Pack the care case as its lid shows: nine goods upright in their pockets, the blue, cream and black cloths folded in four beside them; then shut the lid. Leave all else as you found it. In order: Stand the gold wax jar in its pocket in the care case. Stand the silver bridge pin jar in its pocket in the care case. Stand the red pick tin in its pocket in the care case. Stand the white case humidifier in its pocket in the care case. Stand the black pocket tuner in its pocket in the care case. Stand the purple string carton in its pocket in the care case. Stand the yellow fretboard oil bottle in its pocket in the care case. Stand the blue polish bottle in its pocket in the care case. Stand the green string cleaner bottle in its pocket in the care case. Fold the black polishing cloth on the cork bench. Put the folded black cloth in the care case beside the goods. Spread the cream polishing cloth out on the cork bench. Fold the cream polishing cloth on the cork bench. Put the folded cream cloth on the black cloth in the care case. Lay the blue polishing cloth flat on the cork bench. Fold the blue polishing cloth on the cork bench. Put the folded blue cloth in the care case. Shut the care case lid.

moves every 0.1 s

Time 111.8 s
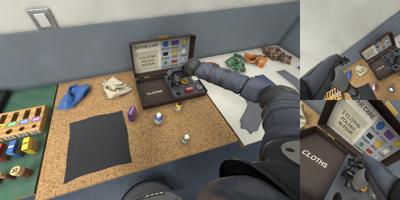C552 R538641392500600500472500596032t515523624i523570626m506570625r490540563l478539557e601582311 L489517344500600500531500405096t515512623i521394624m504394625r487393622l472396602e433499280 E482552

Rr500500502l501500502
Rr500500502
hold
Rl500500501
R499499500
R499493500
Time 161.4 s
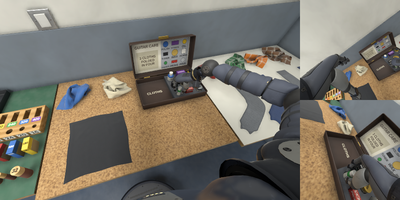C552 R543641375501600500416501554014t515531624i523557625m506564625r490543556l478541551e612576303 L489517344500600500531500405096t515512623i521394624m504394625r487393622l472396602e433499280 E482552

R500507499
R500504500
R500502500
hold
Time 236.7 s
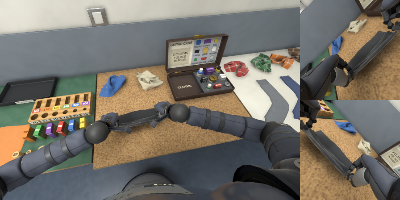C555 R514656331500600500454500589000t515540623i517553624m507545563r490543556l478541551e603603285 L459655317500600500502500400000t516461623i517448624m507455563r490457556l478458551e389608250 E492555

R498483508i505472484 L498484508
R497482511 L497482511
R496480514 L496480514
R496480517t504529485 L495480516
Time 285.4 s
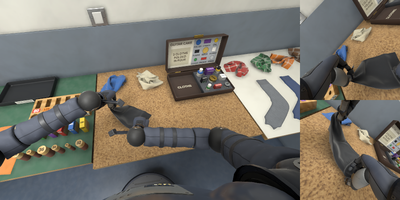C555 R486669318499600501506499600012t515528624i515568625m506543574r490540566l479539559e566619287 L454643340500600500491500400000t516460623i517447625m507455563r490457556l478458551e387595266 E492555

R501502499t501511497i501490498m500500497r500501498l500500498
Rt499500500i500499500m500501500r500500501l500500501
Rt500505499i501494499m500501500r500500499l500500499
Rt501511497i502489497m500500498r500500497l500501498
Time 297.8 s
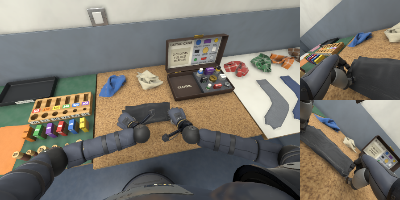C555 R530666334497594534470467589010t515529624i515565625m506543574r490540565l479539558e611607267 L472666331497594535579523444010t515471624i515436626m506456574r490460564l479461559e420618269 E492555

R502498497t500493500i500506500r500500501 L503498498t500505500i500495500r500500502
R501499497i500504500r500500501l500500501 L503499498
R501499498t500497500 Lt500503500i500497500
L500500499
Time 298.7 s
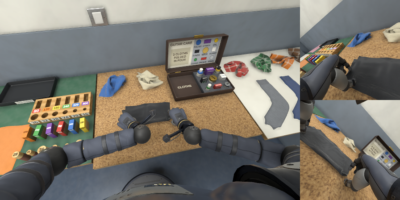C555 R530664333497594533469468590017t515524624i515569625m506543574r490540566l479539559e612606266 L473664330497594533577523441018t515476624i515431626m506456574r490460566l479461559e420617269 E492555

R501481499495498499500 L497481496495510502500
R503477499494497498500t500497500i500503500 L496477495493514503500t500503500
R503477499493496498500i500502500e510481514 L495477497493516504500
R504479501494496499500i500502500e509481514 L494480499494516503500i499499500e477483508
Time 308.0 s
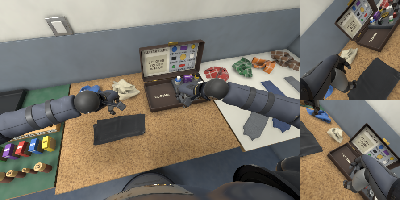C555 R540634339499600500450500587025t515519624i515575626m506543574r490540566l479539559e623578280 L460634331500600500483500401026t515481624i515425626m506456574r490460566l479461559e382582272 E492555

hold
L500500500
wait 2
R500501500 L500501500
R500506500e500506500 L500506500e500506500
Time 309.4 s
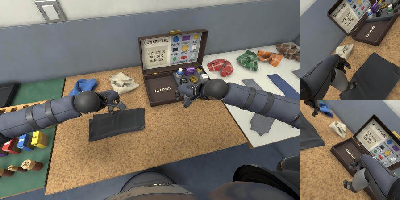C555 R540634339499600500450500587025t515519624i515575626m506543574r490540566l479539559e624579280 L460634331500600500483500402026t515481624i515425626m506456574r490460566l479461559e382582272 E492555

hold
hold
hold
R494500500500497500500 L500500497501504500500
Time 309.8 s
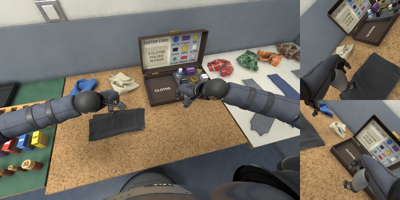C555 R540633340499600500450500587025t515519624i515575626m506543574r490540566l479539559e624578280 L460634331500600500483500401026t515481624i515425626m506456574r490460566l479461559e382582272 E492555

R487500500500494500500 L500501494501508501500
R479499499500490500500 L499501491502512502500
R474499499500487500500 L499501489503515502500
R471498499500486500500 L499502487504516502500
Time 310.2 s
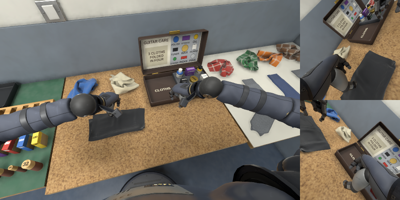C555 R532633339499600500439500579025t515519624i515575626m506543574r490540566l479539559e620581285 L460634328498600504467503406026t515481624i515425626m506456574r490460566l479461559e379580269 E492555

R471498499500486500500 L500502487503517502500
R471498500500487500500 L500502487503517502500
R472499499500486500500 L499502488503517502500
R471499499500486500500 L499502487503517502500
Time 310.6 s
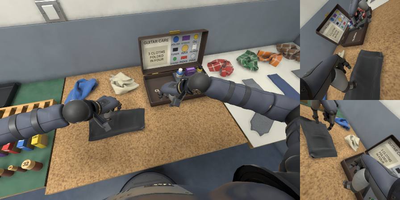C555 R519633339500600500424500565025t515519624i515575626m506543574r490540566l479539559e612585292 L460635323496599509444506417026t515481624i515425626m506456574r490460566l479461559e375577264 E492555

R471498499500486500500 L499501487503517502500
R471498499500486500500 L499501487503517502500
R472498499500486500500 L499502487503517502500
R472499499500487500500 L500502488503517502500
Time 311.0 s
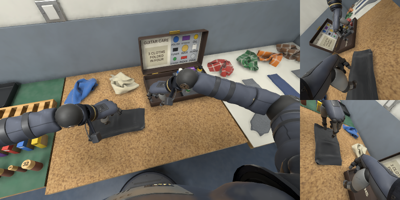C555 R507632339500600499412501548025t515519624i515575626m506543574r490540566l479539559e603587300 L459635318496599515425507434026t515481624i515425626m506456574r490460566l479461559e372574260 E492555

R471499500501487500500 L500502488503517502500e494487496
R471500499500487501500 L499502488503516501500
R470501499500487501500e475500516 L499503490503514501500
R467506498500490500500 L501505493501510502500
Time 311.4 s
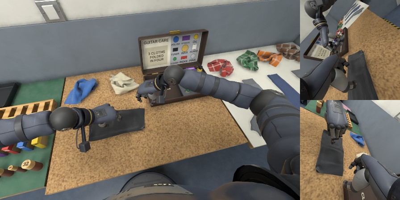C555 R495632338500600500405500530025t515519624i515575626m506543574r490540566l479539559e593587306 L459636313498598521412508454026t515481624i515425626m506456574r490460566l479461559e370569258 E492555

R464510498500492500500 L502507496501507502500
R463512497500493500500 L502507498501506501500
R463512496501493500500 L501508497500505501500
R463512496501493500500 L502507497500505501500
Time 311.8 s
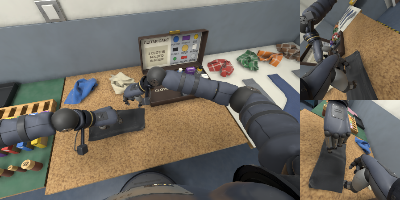C555 R479637337500600500402501519025t515519624i515575626m506543574r490540566l479539559e579590311 L460639312497597522408506462026t515481624i515425626m506456574r490460566l479461559e370569259 E492555

R464512496500493501500 L502507497501505501500
R464512497500493501500 L502507498501504501500
R465512497500494500500 L502508497501504501500
R470509497501495500500 L502506498501504501500
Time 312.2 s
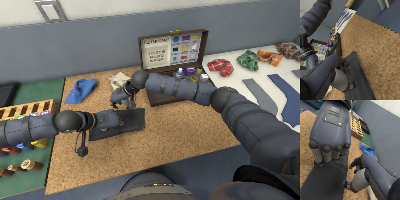C555 R464642336500600499400500509025t515519624i515575626m506543574r490540566l479539559e563593313 L461642311497597524405505469026t515481624i515425626m506456574r490460566l479461559e371570260 E492555

R479506498501496500500 L501504498500503501500
R490503499
R497501500
hold
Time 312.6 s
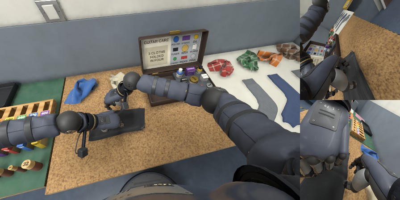C555 R458644336501600500400501505025t515519624i515575626m506543574r490540566l479539559e557593313 L461643310497597524404504471026t515481624i515425626m506456574r490460566l479461559e371570261 E492555

hold
R500505499t500499500i500501500 L500505500
R501510498 L500511500t500501500i500499500
R501516498 L500517500
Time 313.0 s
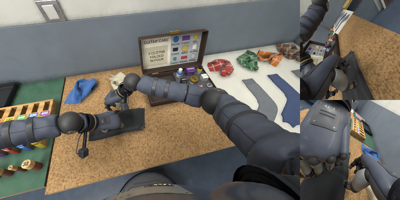C555 R458646335500600500400500505026t515518624i515576626m506543574r490540566l479539559e557594312 L461646310497597524404504471026t515482624i515425626m506456574r490460566l479461559e372571261 E492555

R501520498t500499500 L500519500
R500519497 L500517500
R500513498e500503498 L500513500
R500506498 L500507500
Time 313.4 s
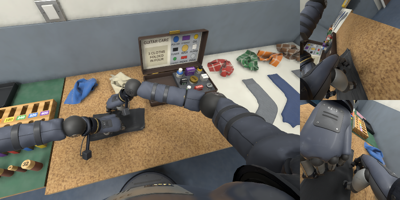C555 R458653334500600500400500505027t515517624i515575625m506543574r490540566l479539559e557597311 L461653310497597524404504471027t515482624i515424626m506456574r490460566l479461559e373575261 E492555

R501503499i500501500
Ri500501500
R500503500499500500500
Ri500501500 Lt502501501
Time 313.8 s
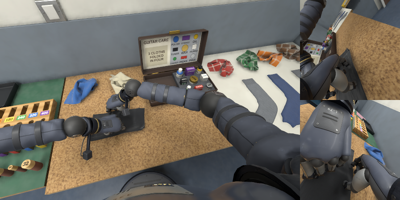C555 R458653334500600500400500505027t515517624i515575625m506543574r490540566l479539559e557597311 L461653310497597524404504471027t514482624i515424626m506456574r490460566l479461559e373575262 E492555

hold
Lt502500501i500501500
Rt501508499i501493499m500500499r500500499 Lt501494499i500507499m500500499
Rt502516498i502485498m500500497r500500497l501500497 Lt502488498i501513498m500500497r500500497l500499498
Rt502522496i502479496 Lt502486497i501513497m500500497l501500497
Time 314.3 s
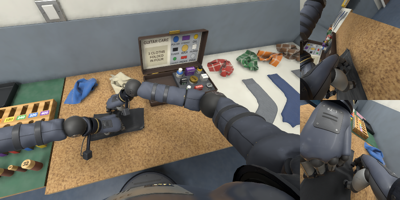C555 R458653334500600500400500505018t515523623i516570624m506543573r490540565l479539559e557597311 L461653311496597524404504471020t514478624i516430625m506456573r490460565l479461559e373575262 E492555

Rt501516497i501485497m500500497r500500497 Lt502491499i501507499m500500497r500500497l501500497
Rt500506499i500495499m500500497r500500497l501500498 Lt501497500i500501500m500500497r500500497l501499498
Rt499499501i499502501m500500497l501500498 Lt500502501i499498501m500500497r500500497l500500498
Rt499497501i499503501l500500499 Li499497501r500500498
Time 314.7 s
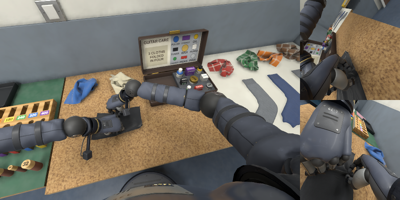C555 R458653334500600500400500505000t516536621i517557622m506543569r490540561l479539555e557597311 L461653310497597524404504471009t515470623i516436624m506456569r490460561l479460555e373575262 E492555

Rt500493502i499507502m500500502r500500502l500500501 Lt500504501i499496501m500500502r500500502l500500501
Rt500488503i499512503m500500505r500501504l500500503 Lt500507501i499494501m500500505r500499504l500500502
Rt500487503i499513503m500500505r500500504l500500504 Lt500508502i499494501m500500505r500500504
Rt499488502i498511502m500500502 Lt501508501m500500502l500500502
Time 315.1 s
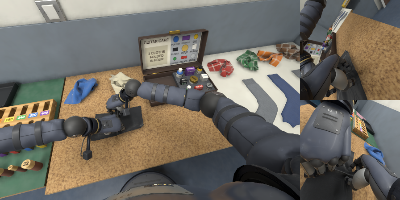C555 R458653334500600500400500505012t516528624i516566625m506543573r490540564l479539558e557597311 L461653310497597524404504471016t514474623i515430625m506457572r490459564l479461557e373575262 E492555

Rt499490501i498509501m500500502r500500502 Lt501507501m500500502r500500502
Rt500492500i499507500l500500501 Lt501506501l500500502
Rt500493500 Lt502505501
Lt502505501
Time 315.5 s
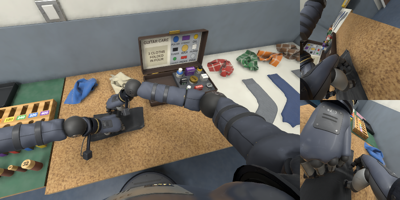C555 R458653334500600500400500505023t515520624i515574625m506543574r490540566l479539560e557597311 L461653310497597524404504471020t514478624i515428626m506457574r490459566l479461559e373575262 E492555

Rt500499500i500501500 Ll500500501
Rt501508499i501493499m500500499r500500499l500500499
Rt501517497i502485497m500500497r500500497l500500497
Rt502525494i503477494l501500497 Lt503504501
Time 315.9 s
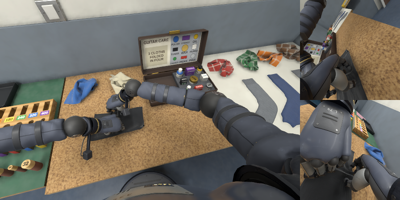C555 R458653334500600500400500505009t516530622i516564623m506543572r490540564l478539558e557597311 L461653310497597524404504471021t514478624i515428626m506457574r490459566l478461560e373575262 E492555

Rm500500497r500500497
Rt501511498i501491498m500500497r500500497l501501498 Lt502498500i501505499
Rt500502501i500498501m500500497l501500498 Lt501490498i501511498m500500498r500500498l501500498
Rt500499501i500501501m500500497r499500497l500500498 Lt502483496i502517496m500500497r500500497
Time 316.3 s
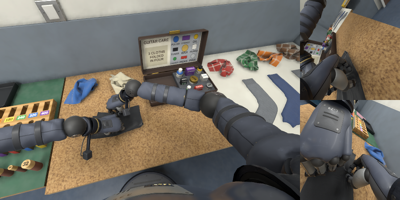C555 R458653334500600500400500505000t516539621i517557623m506543569r491540561l479540555e557597311 L461653310497597524404504471013t514474624i516435624m506457573r490459565l479461559e373575262 E492555

Rt499498501i499501501m500500497r499500497l500500498 Lt502483496i502514496m500500497l501500497
Rt500497501i499503501m500500497l500500498 Lt501492499i501506499m500500497r499500497
Rt500496502i499504502m500501498r500501499l500501499 Lt500500501i500499501m500500497r499500497l501500497
Rm500501500l500501500 Lt499504502i499497502m500500497
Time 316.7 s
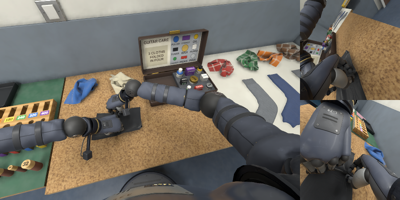C555 R458653334500600500400500505000t516536622i516559624m506544566r490541559l479540553e557597311 L461653310497597524404504471000t516463622i517444623m506457569r490459561l479461555e373575262 E492555

Rt499496502i499504502m500500501r500501501 Lt500504501i499496501r500500499l500500499
Rt499494501i499505501m500501503r500500503l501499503 Lt500506502i499494502m500500502r500500502l500500501
Rt499492501i499507501m500501504r500499504l500499504 Lt500508502i499492502m500501504l500501502
Rt500492501i499507501m500500504 Lt500508502i499492502l500500502
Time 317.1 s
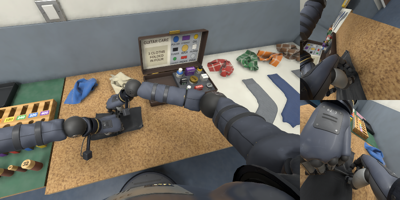C555 R458653334500600500400500505007t515532623i516563625m506545569r490540562l478540556e557597311 L461653310497597524404504471006t515468623i516436625m507457571r490460562l479461556e373575262 E492555

Rt500492501i499506501m500500504r500500502l500500503 Lt500508502m500500502r500500502l500500502
Rt500493501i499505501r500500502 Lt500508501m500500502r500500502
Rt500494501m500500502r500500502 Lt500508501m500499502r500500502l500500502
Rt500495501i499504501m500500502r500500502l500500501 Lt500508501r500500502
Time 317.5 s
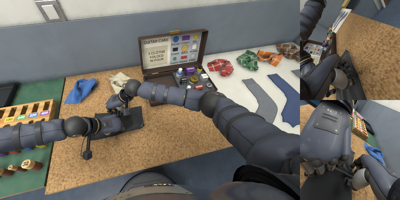C555 R458653334500600500400500505014t515526624i515567625m507544572r490540565l478540559e557597311 L461653310497597524404504471013t514473624i515433626m507457573r490460565l478461559e373575262 E492555

Rt500503500i500498500m500499502 Lt501504501i500502500
Rt501511498i502490498m500499499r500500499l501500499 Lt501498500i500505499
Rt502518495i503483495m500500497r500500497l501500497 Lt501491498i501510497m500500498r500500498l501500499
Rt501516495i502484495m500500497 Lt502486497i502513496m500500497r500500497l501499497
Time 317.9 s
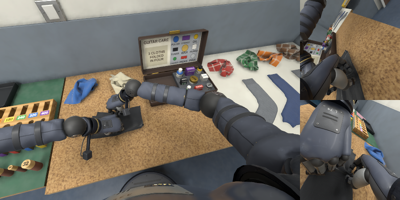C555 R458653334500600500400500505000t516538622i517556623m507544571r490540563l479540557e557597311 L461653310497597524404504471006t515469623i516440624m507457573r490460565l479461559e373575262 E492555

Rt501516494i502485494m500500497r500500497l501500498 Lt502480494i502516494m500500497
Rt501512496i501488496m500500497r500500497l500500498 Lt503478492i503518493m500500497r500500497l501500497
Ri502489496m500500497l500500498 Lt501486495i502512496m500500497r500500497l500500498
Rt502514495i503486494m500500497r500500497l500500498 Lt501494498i501505499m500500497l500500498
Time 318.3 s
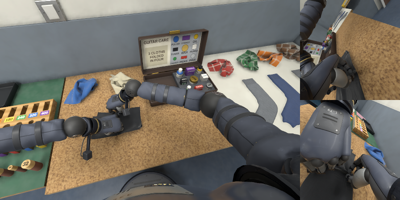C555 R458653334500600500400500505000t515539622i516555623m507544568r490540560l479540555e557597311 L461653310497597524404504471000t516461622i517446623m507457569r490460561l479460555e373575262 E492555

Rt502516495i503485494m500500497l500501498 Lt500496499i500504499m500500497r500500497l500500498
Rt502518493i503482492m500500497r500501498l500501498 Lt501495499m500500497l500499498
Rt503522490i503478489m500500497r500501498l500501498 Li501505499m500500497r500499497l500499498
Rt503524489i504476488m500501498l500501498 Lt501492498i501506498m500500497l500499498
